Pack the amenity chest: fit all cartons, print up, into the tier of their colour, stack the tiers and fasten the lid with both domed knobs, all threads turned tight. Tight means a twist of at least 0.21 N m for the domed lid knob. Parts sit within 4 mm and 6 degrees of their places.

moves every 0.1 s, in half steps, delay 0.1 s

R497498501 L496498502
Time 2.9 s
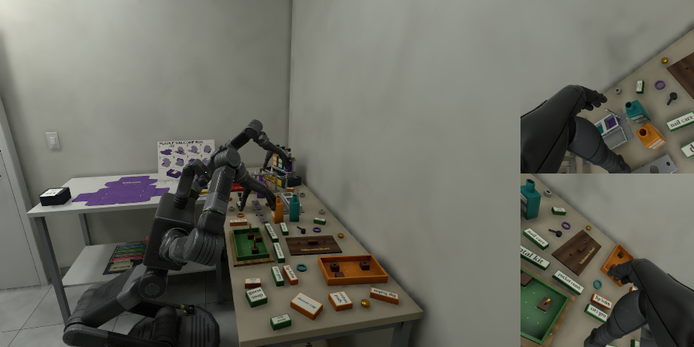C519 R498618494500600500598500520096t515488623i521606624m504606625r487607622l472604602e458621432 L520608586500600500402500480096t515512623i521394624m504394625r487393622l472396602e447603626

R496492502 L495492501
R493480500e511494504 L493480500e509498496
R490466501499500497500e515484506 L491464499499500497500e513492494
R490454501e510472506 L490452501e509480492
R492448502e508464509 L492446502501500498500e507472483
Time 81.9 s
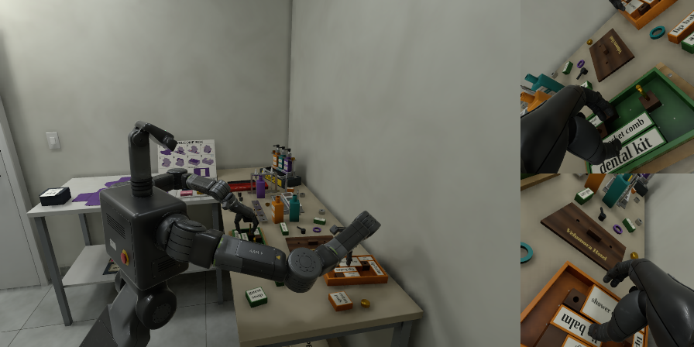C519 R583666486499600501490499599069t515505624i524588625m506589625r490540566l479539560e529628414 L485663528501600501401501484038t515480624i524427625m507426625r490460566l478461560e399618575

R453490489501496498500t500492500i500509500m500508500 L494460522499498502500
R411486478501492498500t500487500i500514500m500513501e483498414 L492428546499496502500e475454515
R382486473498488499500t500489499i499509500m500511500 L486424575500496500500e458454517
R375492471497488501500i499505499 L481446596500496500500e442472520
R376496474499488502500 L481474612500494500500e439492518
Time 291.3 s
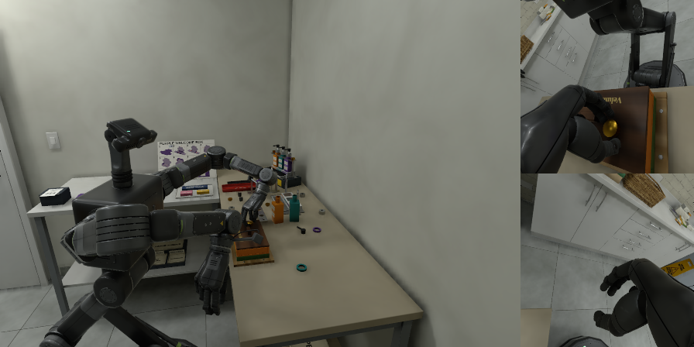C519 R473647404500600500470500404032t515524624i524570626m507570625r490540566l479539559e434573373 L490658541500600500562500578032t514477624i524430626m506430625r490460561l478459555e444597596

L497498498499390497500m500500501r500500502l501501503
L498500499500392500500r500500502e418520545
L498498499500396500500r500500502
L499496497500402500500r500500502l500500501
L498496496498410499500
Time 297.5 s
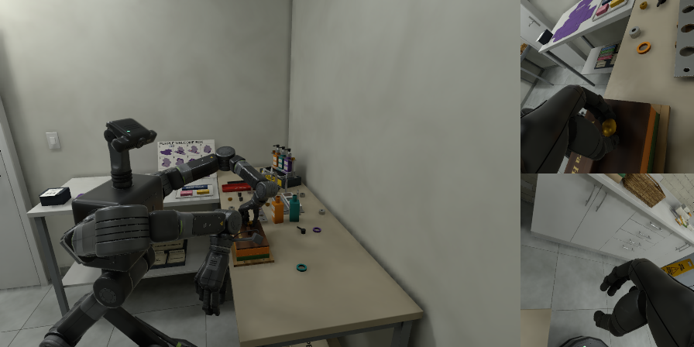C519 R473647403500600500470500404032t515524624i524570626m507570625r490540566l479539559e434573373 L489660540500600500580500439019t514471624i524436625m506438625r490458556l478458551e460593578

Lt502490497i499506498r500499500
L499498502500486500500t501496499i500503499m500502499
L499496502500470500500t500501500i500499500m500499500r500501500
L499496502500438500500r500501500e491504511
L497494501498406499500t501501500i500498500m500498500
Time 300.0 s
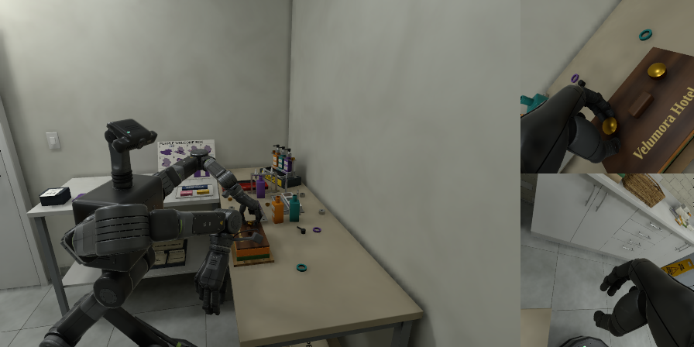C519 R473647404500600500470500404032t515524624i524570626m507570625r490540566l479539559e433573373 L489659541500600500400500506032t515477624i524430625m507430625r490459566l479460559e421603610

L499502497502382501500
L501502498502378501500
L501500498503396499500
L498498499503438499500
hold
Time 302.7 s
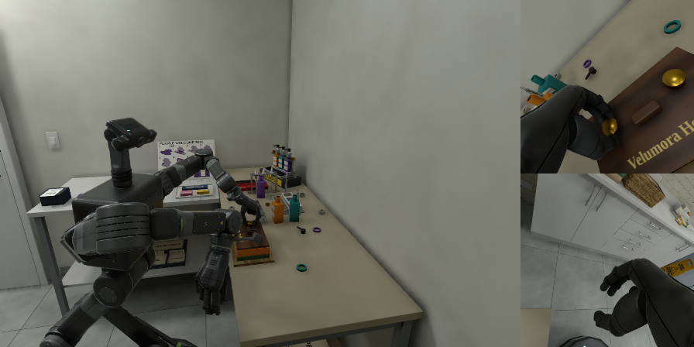C519 R473647404500600500470500404032t515524624i524570626m507570625r490540566l479539559e434572373 L490660541499600500401499489017t515470624i524436625m505440625r490459558l479460553e425603608

L497498498498592499500t504467485m500515493l500499499
L497498498498588499500
L497498498499588502500i497521492r499499499
Re500502500 L497498498499588502500e520488493
L497498498499590502500
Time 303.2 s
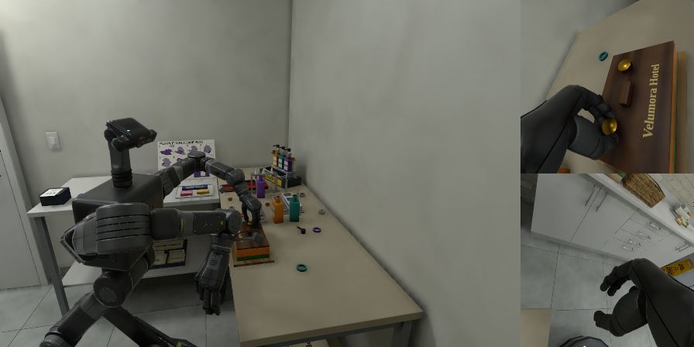C519 R473647404500600500470500405032t515524624i524570626m507570625r490540566l479539559e434572373 L490660541501600500423500564016t515469624i524436625m505439625r490458556l478458551e417607611

L494496499499592502500
L494496499501592503500
L494498499501586503500
L494496499501580503500
L494496499501578503500
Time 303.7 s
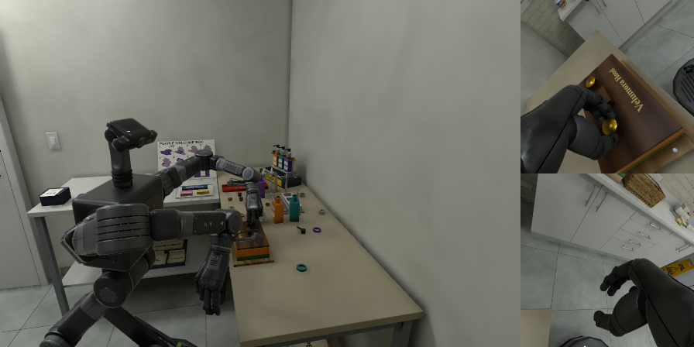C519 R473647404500600500470500404032t515524624i524570626m507570625r490540566l479539559e433572373 L490660541501600500496500600016t515469624i524436625m506439625r490457556l478458551e428603607

L494496499501578503500
L493496500501578503500
L493498500502578501500
L492498502502578501500t500468485i497522491m500513493e553492457
L492496502502578501500
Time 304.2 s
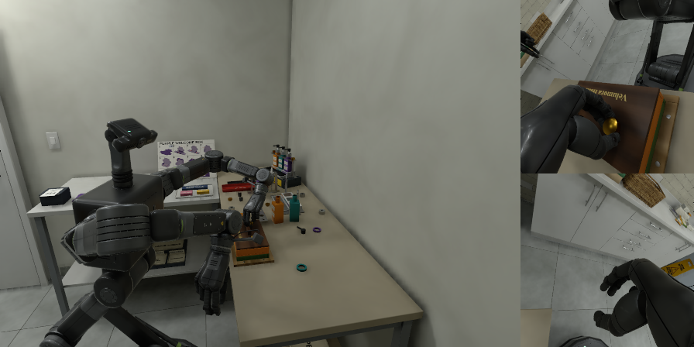C519 R473647404500600500470500404032t515524624i524570626m507570625r490540566l479539559e433572373 L490660540501600499558501582016t517469624i524435626m505441625r490457556l478458551e442603598

L494496503503578502500e549484452
L494496503503578502500
L494496503503578502500t498468486i496521492
L495496504503578502500e533490459
L495496504502578501500t496468486
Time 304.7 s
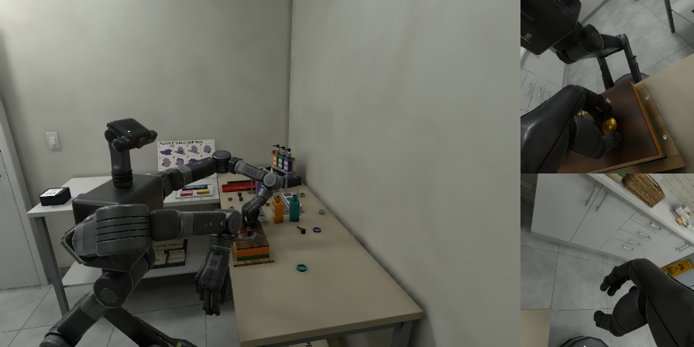C519 R473647403500600500470500404032t515524624i524570626m507570625r490540566l479539559e433572373 L490660540501600499593500536015t518469624i525436625m504441624r490457556l478458551e453601588

L495496504502578501500
L494496506502578501500e520482470
L496496507504580500500t492468486i496522492m502510495e516480472
L498496508503580499500t488468485i496523491m502508496e511470477
L498496511503564499500t484468485m501505497e504468481
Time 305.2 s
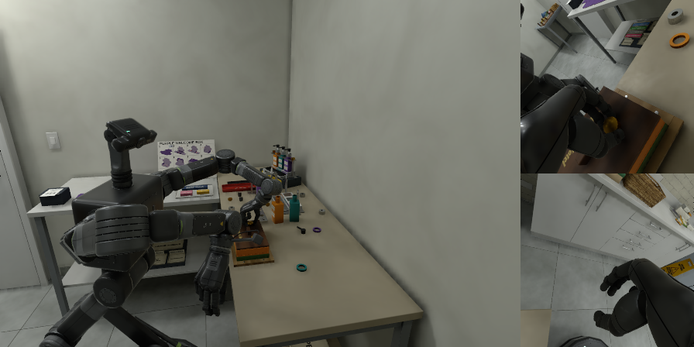C519 R473647403500600500470500404032t515524624i524570626m507570625r490540566l479539559e433572373 L489660539500600499594500465013t527468624i524435626m504446623r490457556l478458551e459597580

L502496513502536501500t480468484i498522492m501502498
Lt493469485i498524491m501500499
L507496511501502498500t513476489i497521493m499510495
Lt513488495i497516494
Lt513488496
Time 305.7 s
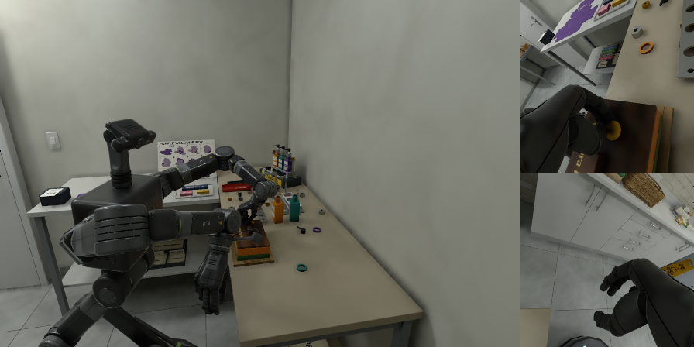C519 R473647404500600500471500404032t515524624i524570626m507570625r490540566l479539559e434573374 L488660541499600500580501440000t504448615i522444623m506443624r490457556l478458551e459593578

hold
L508498498501498498500t510498500i500506497m502509495r500501502l500500501
L509498496501492498500t507516506i502494500m502497499r500502506l501501503
L511500497501480498500t504527507i502487501m502488500r501503507l501502505
L510500499501462498500t505531509i501487502m501488501r500501507l501502506
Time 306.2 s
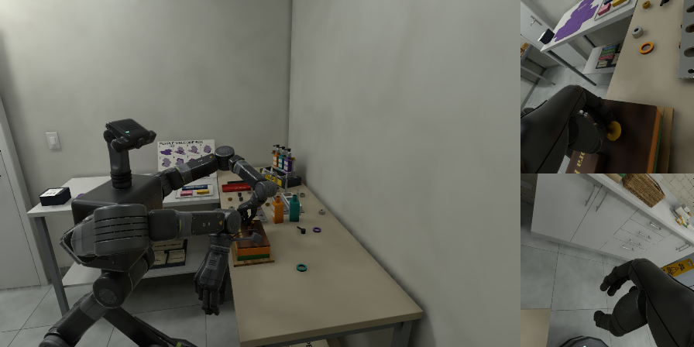C519 R473647404500600500470500404032t515524624i524570626m507570625r490540566l479539559e433573373 L488660540499600500581500441000t505448616i522442624m504442625r490459558l478459553e459593578

L509500501501430498500t507535509m502492501e493508512
L512504500501402498500t510537508i500497500r500500502l500501503e490512522
L509504505502386501500t518528504r500500501e478512538
L499500502499394502500t508504501l500500501e472512544
L495496501499432502500t501491500
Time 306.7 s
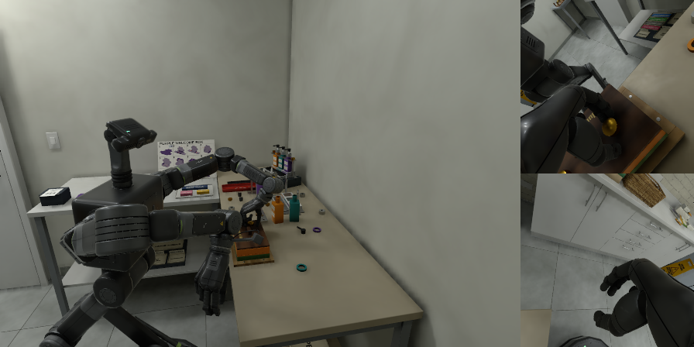C519 R474648403500600500470500405032t515524624i524570626m507570625r490540566l479539559e434572373 L490660540500600500600500499042t515487625i524430625m507430625r490460565l479461559e457595582

L494496499500472500500t497487499
Lt498485497i499506499m499506498r500500499l500500499
Lt501476494i499512497m499511496r500500497l501500497
Lt502477493i499514497m499514495
Lt499505501i501496501m500497501r500500502l500500501
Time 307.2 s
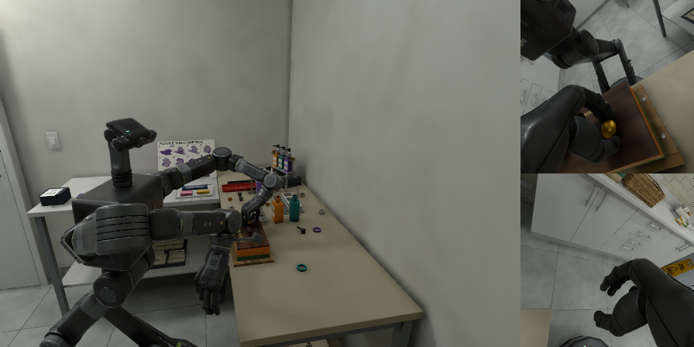C519 R473647404500600500470500405032t515524624i524570626m507570625r490540566l479539559e433572373 L490660540500600500596500529022t516472623i523435624m506436623r490460565l479461558e454596586

Lt500492499i499502500m500502500r500500501l500500501
Lt501478493i498509497m500509497r500499498l500499499
Lt503468487i498515495m500514494r500500497
L497496498500516500500r500500497l501499497
L497496498500542500500t503468486i498515495m500515494r500500497
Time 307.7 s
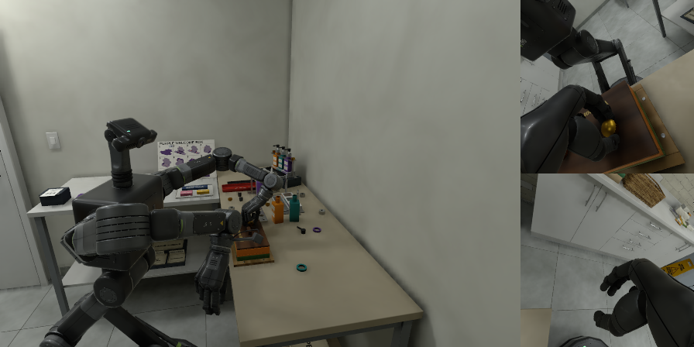C519 R473647404500600500470500404032t515524624i524570626m507570625r490540566l479539559e433572373 L490660540500600500596500529019t516471623i523437624m506437624r490460563l479460557e454596586

L497496498500562500500t503468487l500500498e524492470
L497496498500568500500t501469487r500500497l500500498
L498496496500568500500t499469487l500500498
L499496497501568498500e515490474
L499496497501568498500t493469486i499515495r500499498l500499498
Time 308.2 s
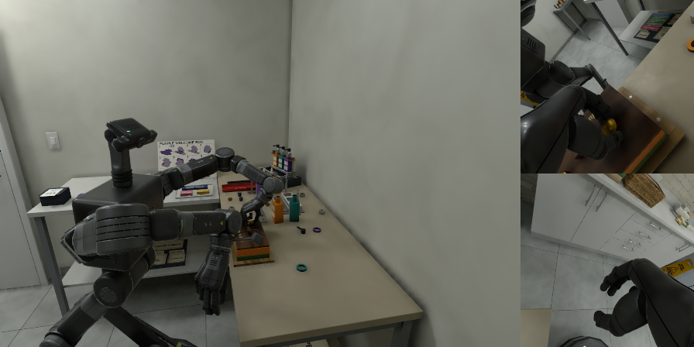C519 R473647404500600500470500404032t515524624i524570626m507570625r490540566l479539559e433572373 L490660540499600499599500488017t522470623i522437624m507439624r490460559l479460554e458595580

L499496497501568498500
L499496497500554500500t488471487
Lt486472487i498517494m499511495r500499499l500499499
hold
Lt484473487i498515494m500512494r499498499
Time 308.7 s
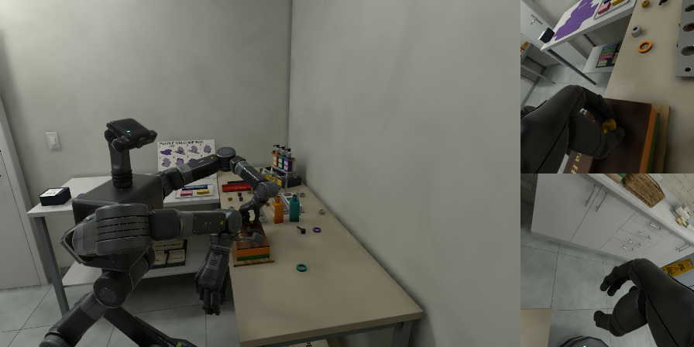C519 R473647404500600500470500404032t515524624i524570626m507570625r490540566l479539559e433572373 L490660540499600500581500441013t527467623i524437625m506440623r490459557l478459551e460594577

hold
Lt491480493i499510497m501510496r500499500
Lt496495499i499502500m501503499r501501500
Lt500501500i499499500m500499500
Lt500501500i499498500r500501500
Lt499502500i499498500m500498500
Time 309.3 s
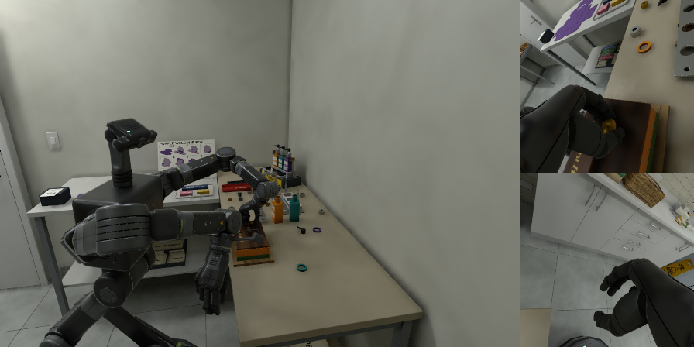C519 R473647404500600500470500404032t515524624i524570626m507570625r490540566l479539559e433572373 L490660540499600500580500440014t527467623i524437625m504439624r491458556l478458551e460594577

Lt498502500i499498500m500498500
Lt498504500i500497500m500496500
Lt498504500i500497500
hold
Lt496503501i500499500m501498501r500502502l500500502
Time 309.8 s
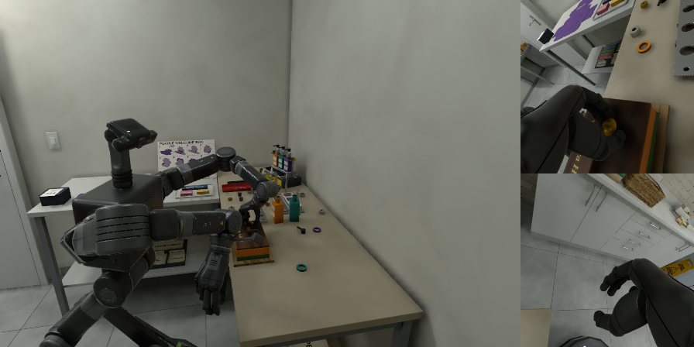C519 R473647404500600500470500405032t515524624i524570626m507570625r490540566l479539559e433572373 L490660540500600500580500440024t526472623i523432625m504434624r490458556l478458551e460594577

L497492501t493502501r500501506l501502505
L496472502500496500500t492502501m502498501r500501505l501503505e496482500
L494450506500488500500t494502500m501498500l500501504
L491434511500476500500t496501500r500500502l500500503
L487432518500466500500r500500502l500500502e479468516
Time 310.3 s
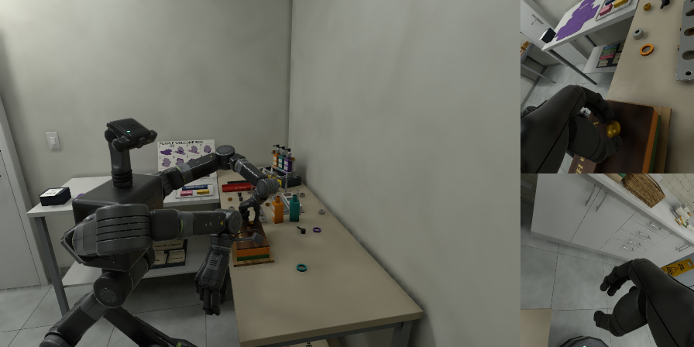C519 R473647404500600500470500404032t515524624i524570626m507570625r490540566l479539559e433572373 L490655540500600500582500443030t518476624i523431625m506431625r490460561l479460556e459591578

L487434522500462500500r500500502l500500502e474460517
L485436526500462500500r500500502e467456520
L479440532500462500500i501499500m501500500r500500502l500500501e465462524
L476448537502462501500e462466526
L472466548502462501500r500500501l501501501e455482538
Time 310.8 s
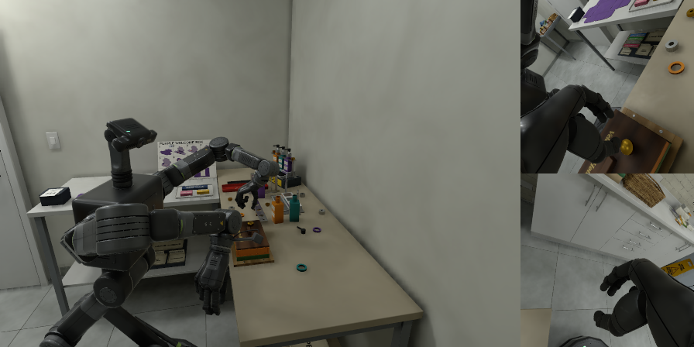C519 R473647404500600500470500404032t515524624i524570626m507570625r490540566l479539559e433572373 L486639546500600499595500470031t516476624i523430625m506430625r490460565l478460559e452582583

L469480554500462500500e451500548
L464492558500462500500e447512555
L464496558500464500500e446516552
L466498554500466500500e450516545
L472498544500472500500e458516536
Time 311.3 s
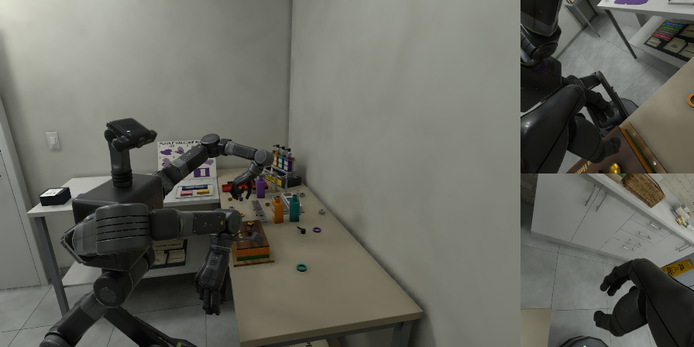C519 R473647404500600500470500404032t515524624i524570626m507570625r490540566l479539559e433572373 L480635558500600500600500500031t516476624i524430625m507430625r490460566l479461560e439582594

L484498523502484501500
L493498508502494501500
hold
hold
hold
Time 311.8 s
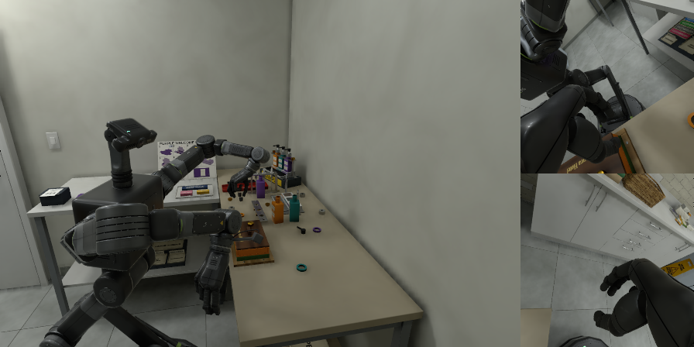C519 R473647404500600500470500405032t515524624i524570626m507570625r490540566l479539559e434573373 L475635566500600500599500516031t516476624i524430625m507430625r490460566l479461560e434584599

hold
hold
hold
hold
hold
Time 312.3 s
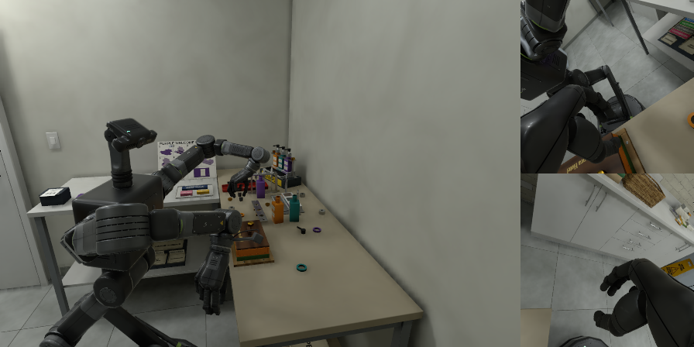C519 R473647404500600500470500404032t515524624i524570626m507570625r490540566l479539559e434573373 L475635566500600500599500516031t516476624i524430625m507430625r490460566l479461560e434584599

hold
hold
hold
hold
hold
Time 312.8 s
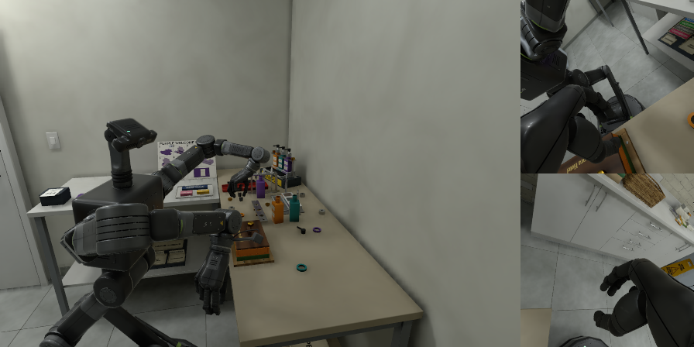C519 R473647404500600500470500404032t515524624i524570626m507570625r490540566l479539559e434573373 L475635565500600500599500516031t516476624i524430625m507430625r490460566l479461560e434584599

done
